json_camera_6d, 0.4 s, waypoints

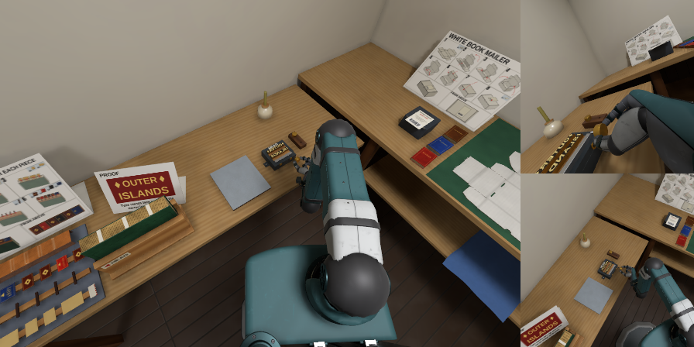R 176 -59 1045, -52 -51 69, 82 -54 22, 11, tips 15 28 124, 15 63 125, 7 44 63. Base. Head -2 58. Camera 923, 0 -53 -85
{"arm": {"position": [0.176, -0.059, 1.045], "rotation": [-0.260, -0.675, -0.691, 0.816, -0.536, 0.216], "gripper": 0.011, "thumb": [0.015, 0.028, 0.124], "index": [0.015, 0.063, 0.125], "middle": [0.007, 0.044, 0.063]}, "base": [0.000, 0.000, 0.000], "head": [-0.034, 1.011]}

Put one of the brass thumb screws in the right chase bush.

{"arm": {"position": [0.173, -0.040, 1.073], "rotation": [-0.166, -0.681, -0.713, 0.827, -0.490, 0.275], "gripper": 0.000, "thumb": [0.016, 0.037, 0.122], "index": [0.016, 0.054, 0.123], "middle": [0.007, 0.044, 0.063]}, "base": [0.000, 0.000, 0.000], "head": [-0.033, 1.011]}
